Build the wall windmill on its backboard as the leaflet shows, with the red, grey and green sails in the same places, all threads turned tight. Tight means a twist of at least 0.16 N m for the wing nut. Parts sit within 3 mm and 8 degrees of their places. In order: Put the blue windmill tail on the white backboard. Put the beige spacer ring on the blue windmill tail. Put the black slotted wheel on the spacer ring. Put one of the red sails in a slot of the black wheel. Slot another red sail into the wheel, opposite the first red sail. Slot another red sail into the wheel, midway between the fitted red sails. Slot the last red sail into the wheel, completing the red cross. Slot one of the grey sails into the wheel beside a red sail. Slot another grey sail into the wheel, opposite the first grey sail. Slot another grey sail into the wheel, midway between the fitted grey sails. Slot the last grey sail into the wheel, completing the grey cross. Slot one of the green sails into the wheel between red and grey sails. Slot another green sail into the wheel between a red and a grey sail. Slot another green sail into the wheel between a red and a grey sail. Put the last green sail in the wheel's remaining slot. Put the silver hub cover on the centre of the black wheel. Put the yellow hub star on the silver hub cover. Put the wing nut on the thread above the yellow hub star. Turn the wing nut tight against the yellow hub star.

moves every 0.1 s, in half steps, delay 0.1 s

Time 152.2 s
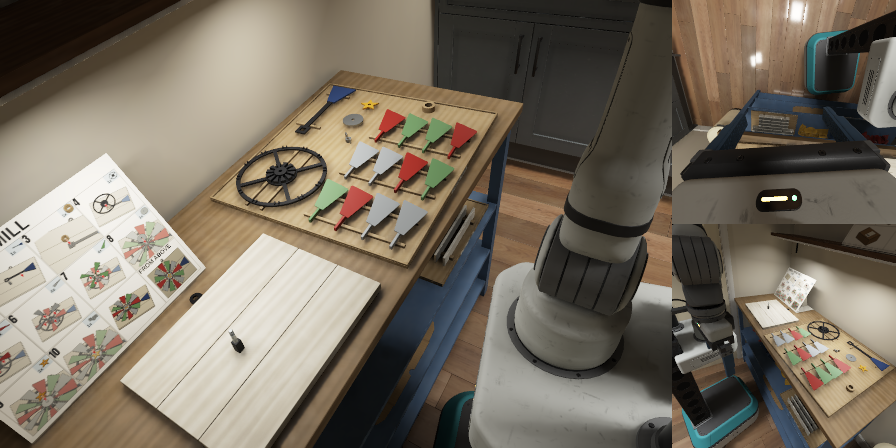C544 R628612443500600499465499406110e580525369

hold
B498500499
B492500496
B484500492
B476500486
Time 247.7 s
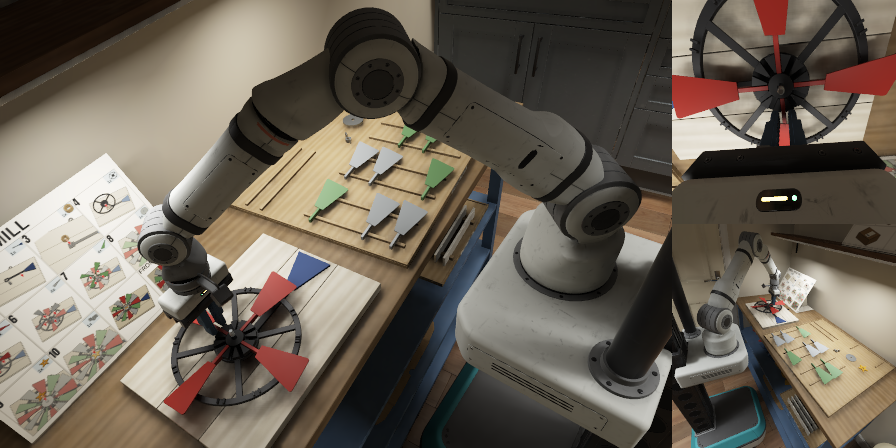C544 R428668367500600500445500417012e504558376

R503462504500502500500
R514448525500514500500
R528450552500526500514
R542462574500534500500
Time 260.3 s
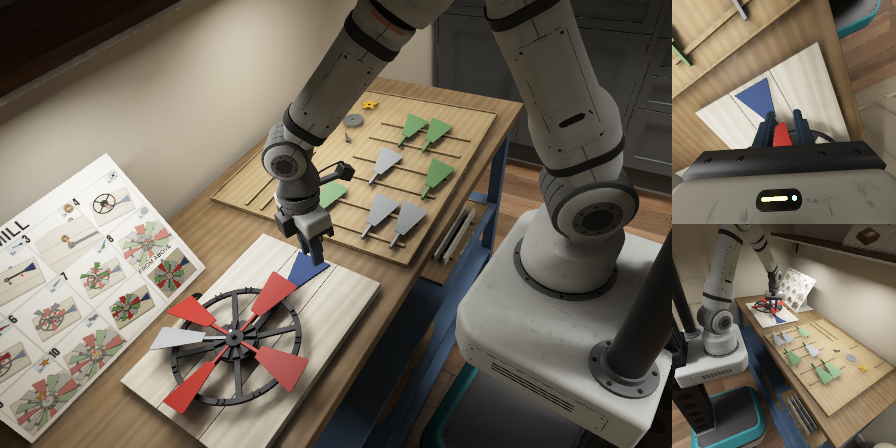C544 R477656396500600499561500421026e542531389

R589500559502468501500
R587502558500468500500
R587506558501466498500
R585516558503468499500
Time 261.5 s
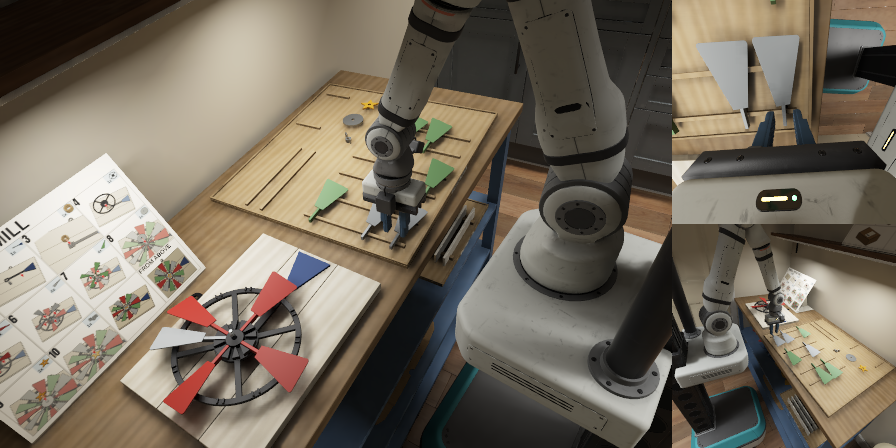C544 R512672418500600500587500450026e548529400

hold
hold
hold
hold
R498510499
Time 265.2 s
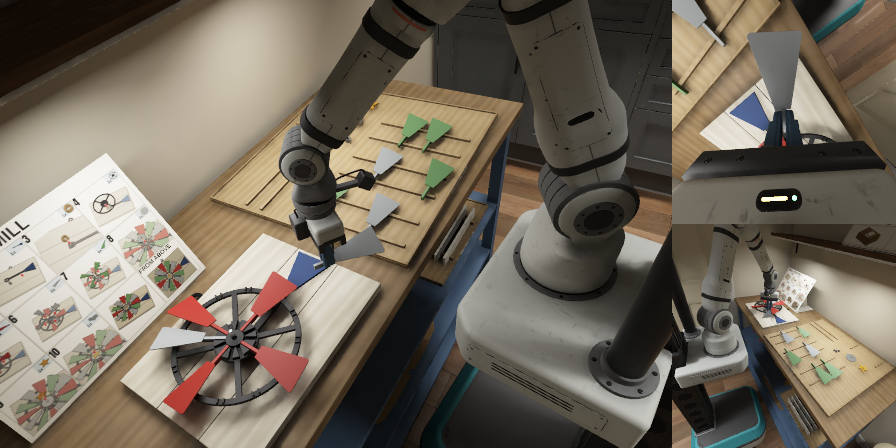C544 R475656386500600501534500406005e540531385

R424502432497536501500
R424502432497536501500
R425504430500536500500
R426512432500534500500
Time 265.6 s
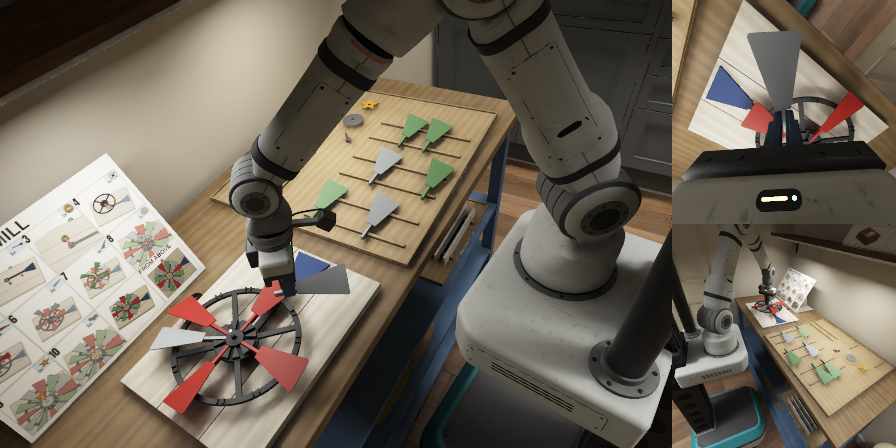C544 R459656371501600501507500400005e529537378

R437526442499526502500
R451540456497514501500
R472544475497506501500
R488538492
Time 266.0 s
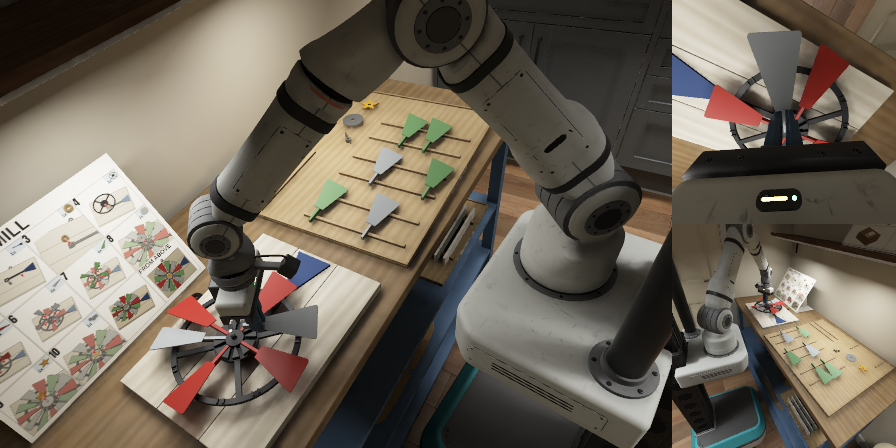C544 R448665361500600500494500400005e518545374

R500520500
hold
R500500500
hold
hold
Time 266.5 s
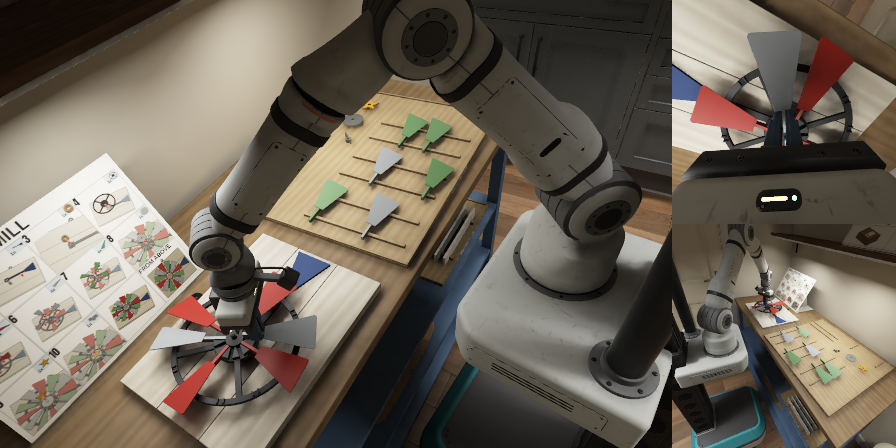C544 R448666361500600499494499400005e517546373

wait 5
R503500499
R504504497
R501506498
R498506499
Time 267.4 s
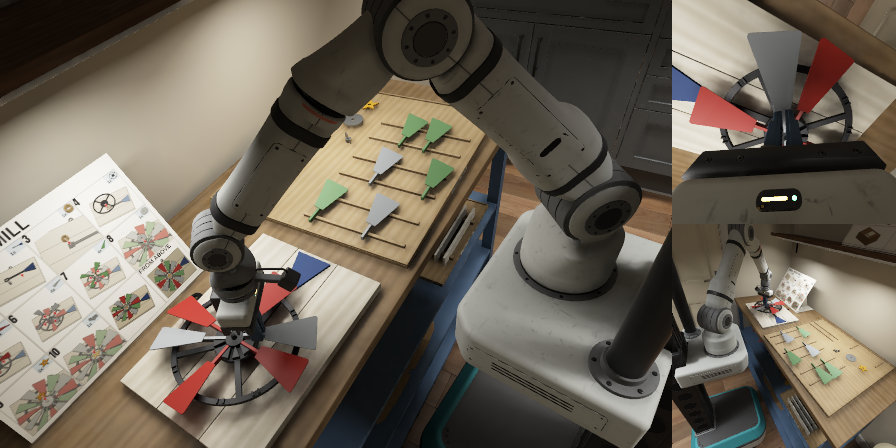C544 R448667361500600499494499400005e516547373

R497506501
R497506501
hold
R500502500
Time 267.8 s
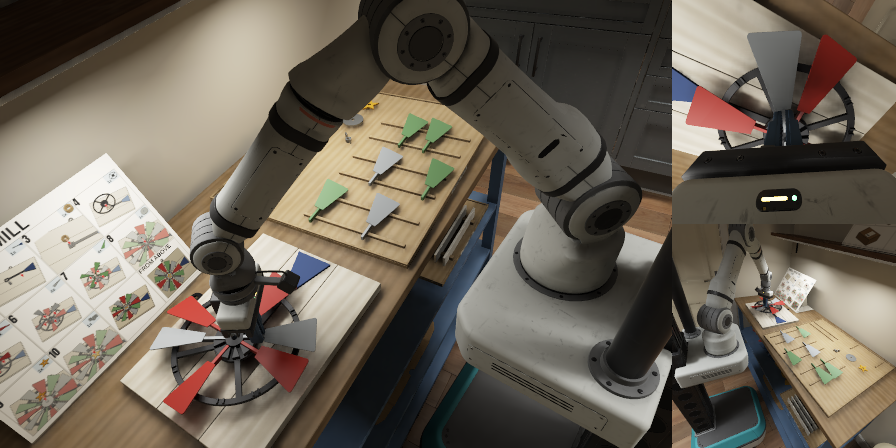C544 R447668361500600499494499400005e515547373

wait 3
R500500500500500500510
R500500500500500500507
hold
hold
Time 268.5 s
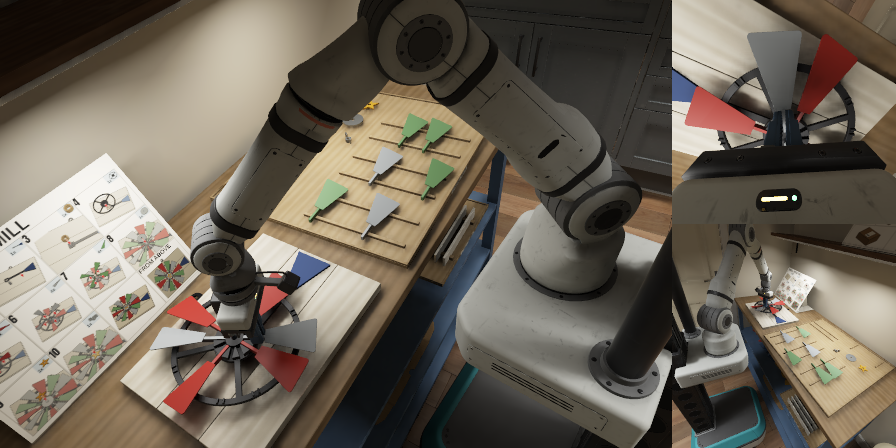C544 R448668361500600499494499400011e515547373

hold
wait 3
R500480500
R503460504500498500500
R516448521502486501500
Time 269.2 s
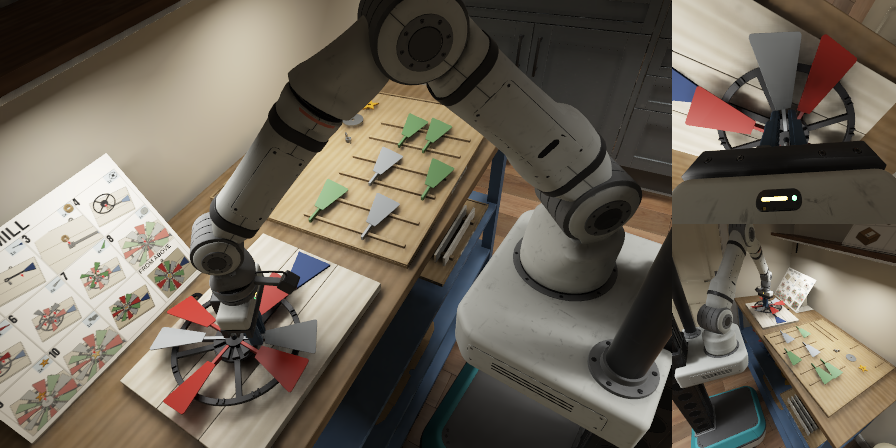C544 R447666361500600499494499400012e517546374

R532450540502472501514
R544462560500466500500
R552478570500464500500
R555490574500464500500
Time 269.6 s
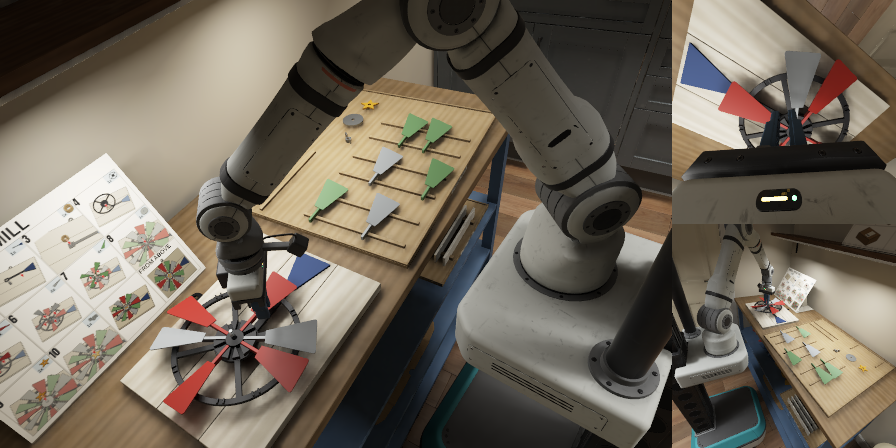C544 R455657371499600500514500401019e527538379

R555496574501464498500
R555498574503464499500
R557500575502462501500
R557500575500462500500
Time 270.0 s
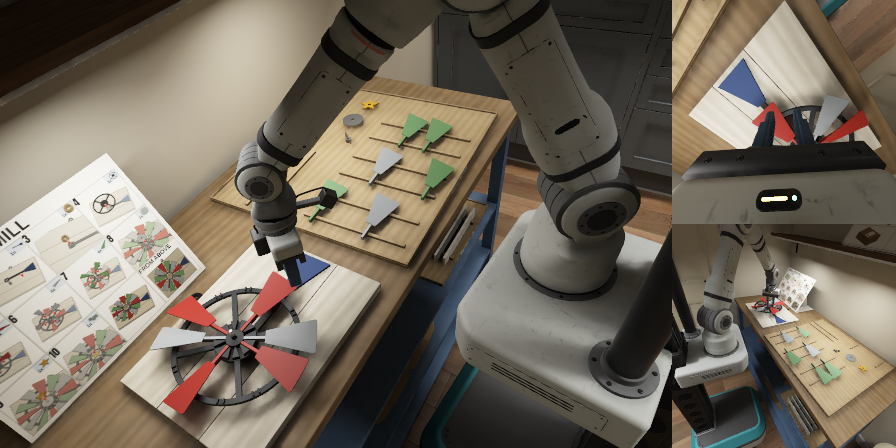C544 R468656388499600500544500410026e536533386

R556500577501464498500
R554500576503464499500
R557500575502462501500
R557502575502462501500
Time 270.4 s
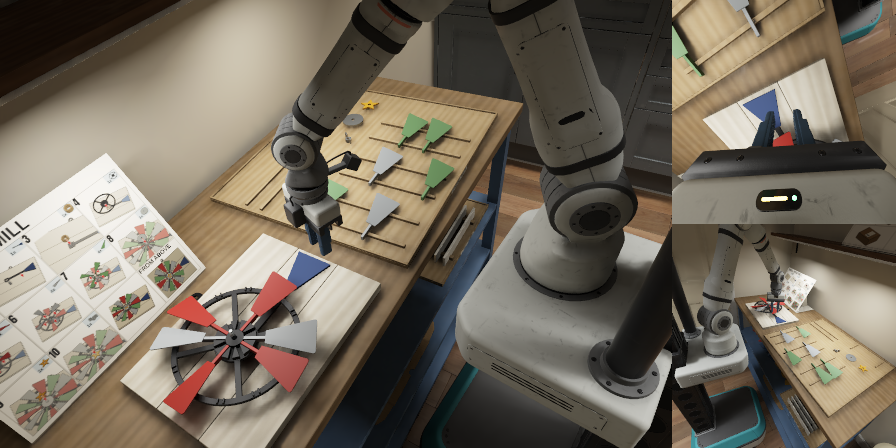C544 R479656402500600500564500423026e544530392

R557506575503464499500
R553514573501464498500
R552526570500466500500
R544544560502478501500
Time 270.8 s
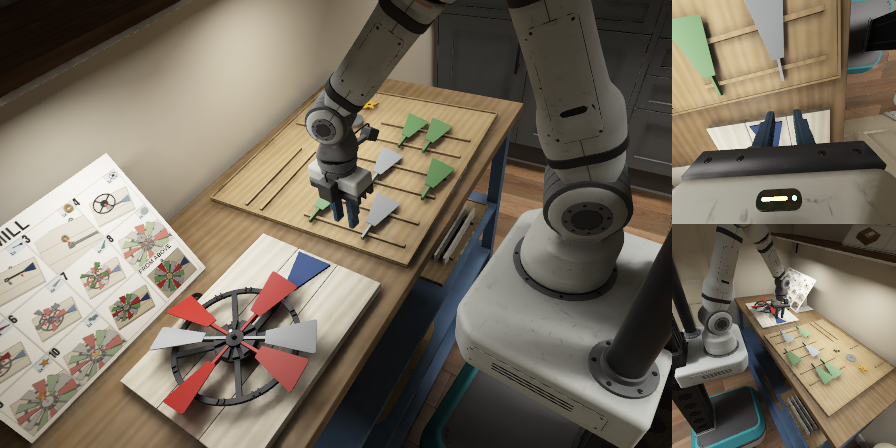C544 R491658418500600499583500444026e548529398

R535558546503492499500
R518556527
R508544511
R501524503
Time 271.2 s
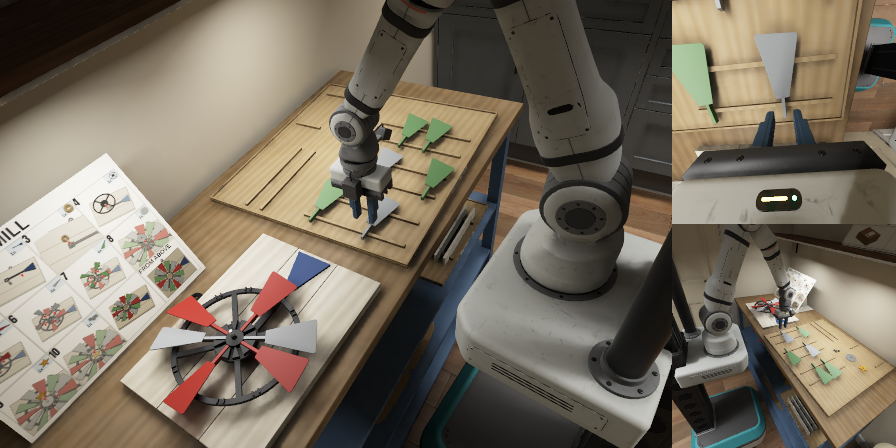C544 R497669426500600500586500449026e541533404

hold
R500500500
hold
hold
hold
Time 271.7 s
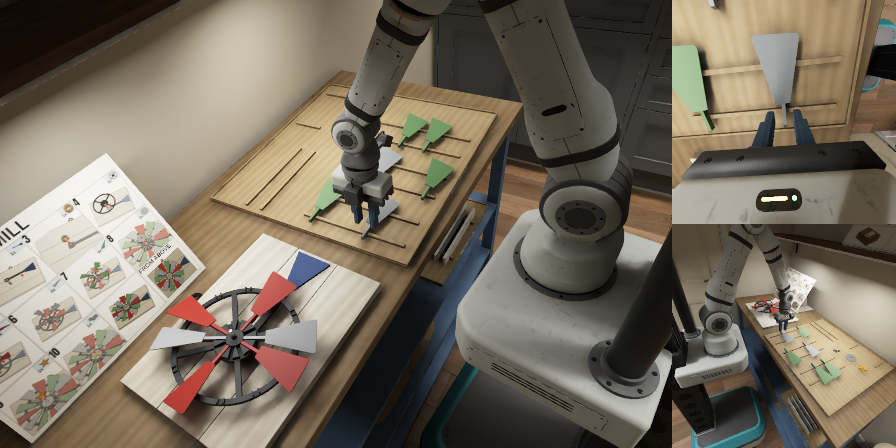C544 R497671426500600500586500449026e540533404

hold
R500510500
R502520501
R502524501
R502520501
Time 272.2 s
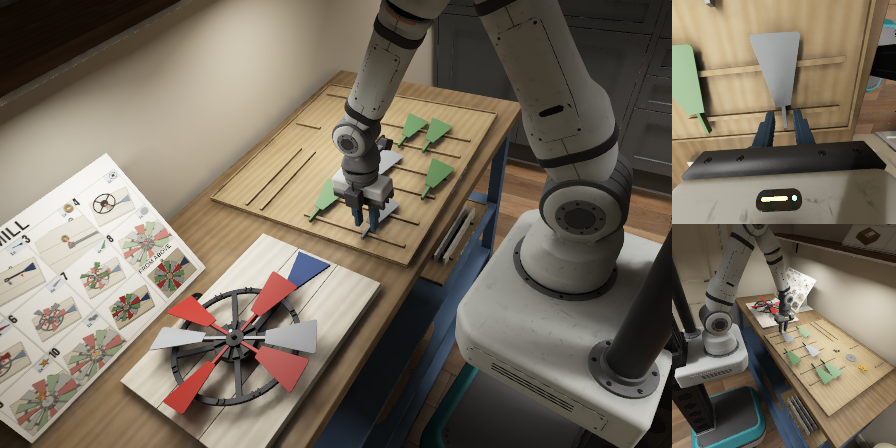C544 R497675426500600500586500449026e538535406

R501512498
hold
R500500500
R502500501500500500474
hold
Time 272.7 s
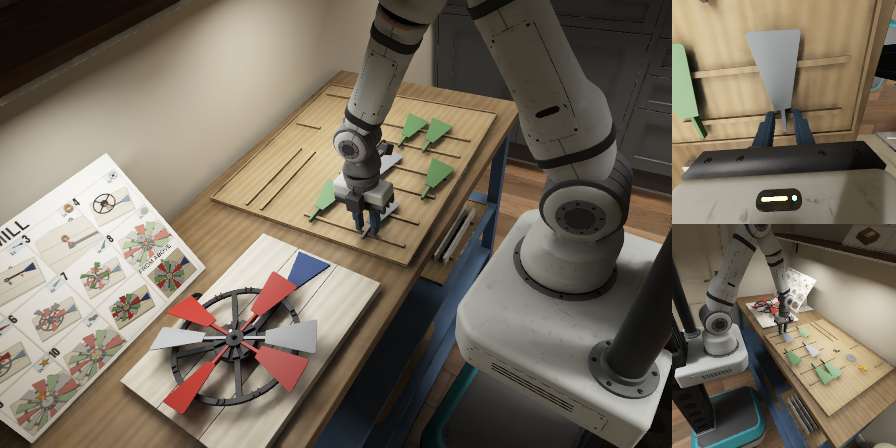C544 R497676426500600500586500449026e536536407

hold
hold
hold
hold
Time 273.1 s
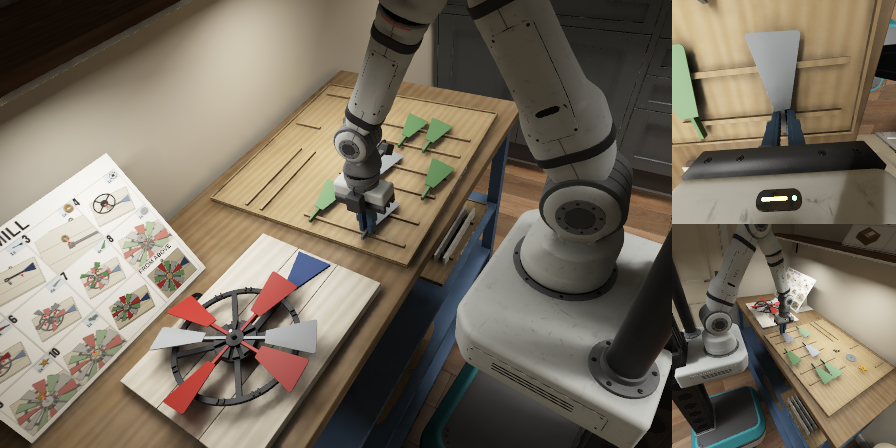C544 R497676426500600500586500449005e537536407

hold
hold
R500480500
R496456498500498500500
R489432490500492500500
